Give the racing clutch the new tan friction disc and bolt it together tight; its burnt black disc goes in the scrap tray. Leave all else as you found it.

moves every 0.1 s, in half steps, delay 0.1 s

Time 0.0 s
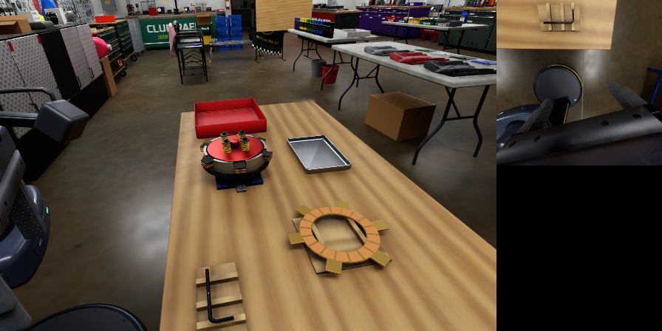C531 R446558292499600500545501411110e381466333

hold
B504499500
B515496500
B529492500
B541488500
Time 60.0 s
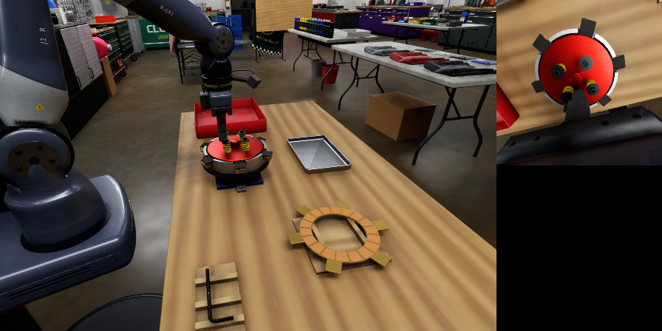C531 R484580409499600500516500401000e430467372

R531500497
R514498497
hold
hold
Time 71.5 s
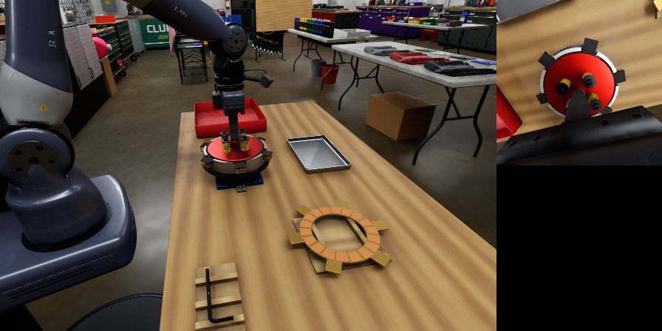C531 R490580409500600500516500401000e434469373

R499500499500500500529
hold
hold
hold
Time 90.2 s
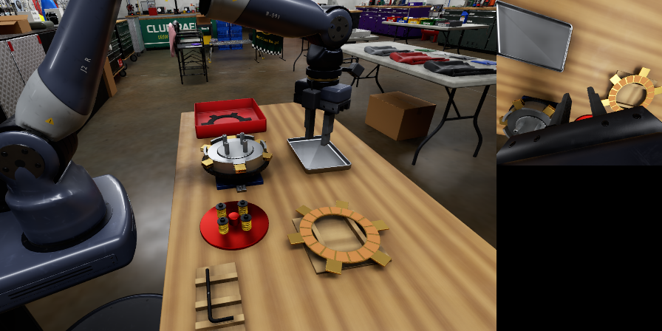C531 R540574388499600500568501427033e463484371

R542524409499458499500
R532550428499460499500
R524570447500460500500
R511572472500468500500
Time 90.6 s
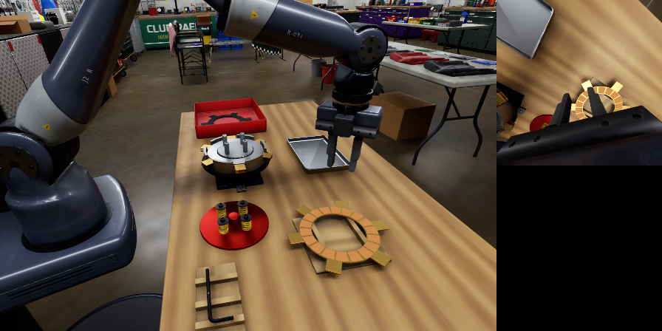C531 R548582371500600500588500452033e470489363

R503560489499478499500
R499536499499486499500
R500514500
hold
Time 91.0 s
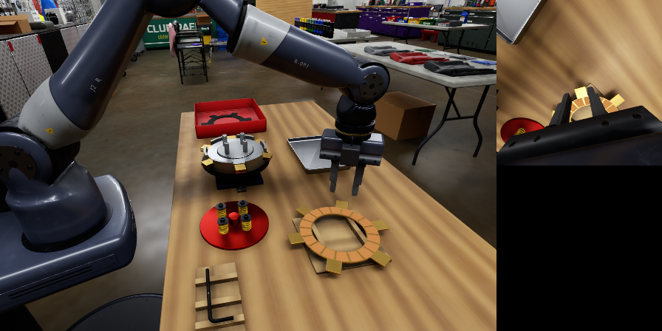C531 R549593368499600500594500466033e475494362

hold
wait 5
R497500500
R496500501
hold
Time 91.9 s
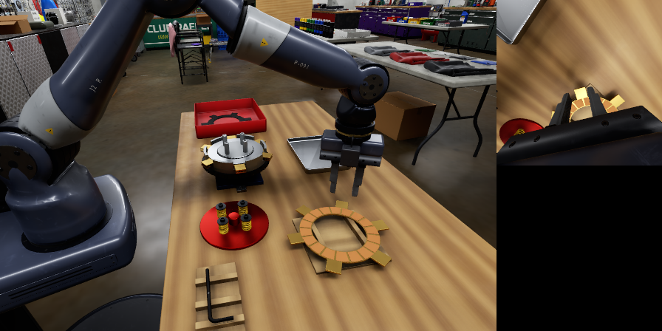C531 R549594368500600500594500466033e476495362

hold
hold
R499514496
R499530493
R499532493500502500500
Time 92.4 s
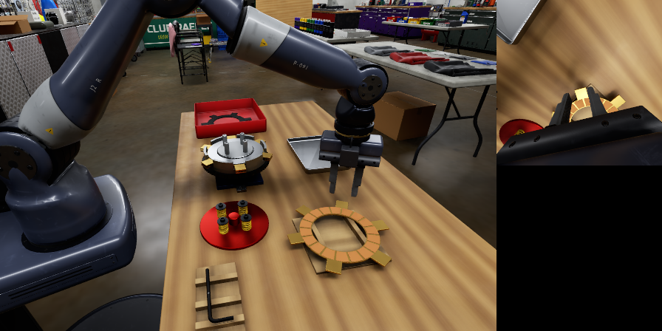C531 R549595368500600500594500466033e476495362

R497526497
R499514499
hold
R499498499
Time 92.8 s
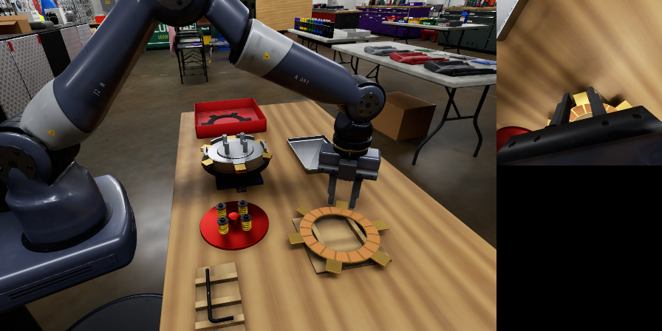C531 R549601368499600500594500465033e478497362

R497498500500500500467
hold
hold
hold
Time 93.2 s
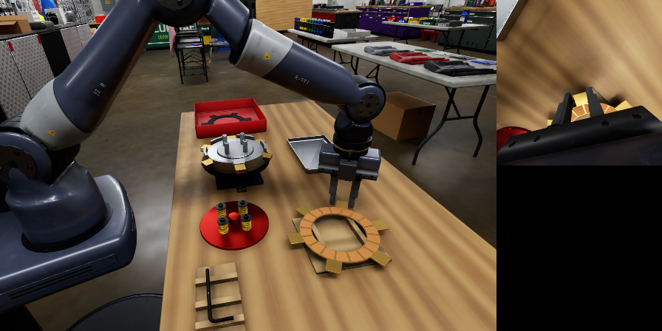C531 R549601368499600500594500465025e478497362

hold
hold
R501476499
R503450497501506499500
R511426494501520499500
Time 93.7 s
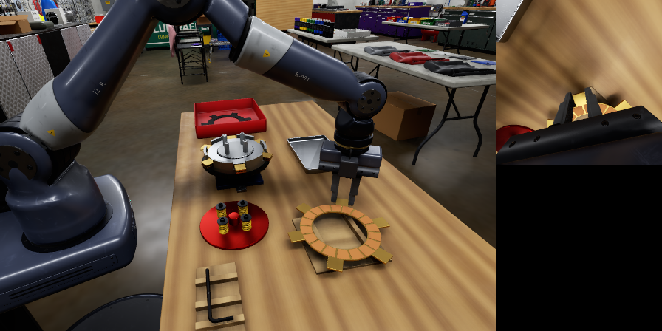C531 R550598368500600500593500464024e477497362

R517416491500534500500
R514412500499542501500
R499426513499542501500
R485444530500544500500
